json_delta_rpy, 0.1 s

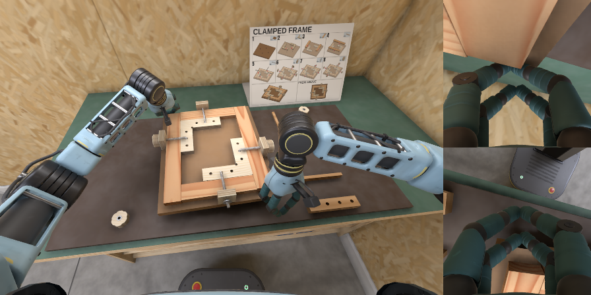R 299 -146 63, -26 -2 -97, -37 92 8, 0, tips 19 -3 131, 19 10 131, -19 10 132, -19 -1 128. L 670 205 75, 58 6 -81, -33 93 -16, 0, tips 16 1 129, 19 -12 132, -19 -8 130, -19 5 130. Base. Head 0 52. Camera 123 -1 530, 62 0 -79, 0 -100 0

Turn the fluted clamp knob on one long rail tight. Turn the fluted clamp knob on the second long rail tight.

{"right": {"position": {"x": 25.4, "y": -16.4, "z": -0.6}, "rotation": {"roll": 1.4, "pitch": 0.0, "yaw": 6.6}, "ring": {"ring_x": 0.0, "ring_y": -1.5, "ring_z": 0.5}}, "left": {"position": {"x": -23.9, "y": 14.8, "z": -1.8}, "rotation": {"roll": -3.4, "pitch": 3.3, "yaw": 5.7}, "thumb": {"thumb_x": -0.6, "thumb_y": -1.0, "thumb_z": -1.0}, "index": {"index_x": 0.0, "index_y": 4.0, "index_z": -1.1}, "middle": {"middle_x": 0.0, "middle_y": 3.9, "middle_z": -1.5}, "ring": {"ring_x": 0.0, "ring_y": -3.8, "ring_z": -1.5}}}
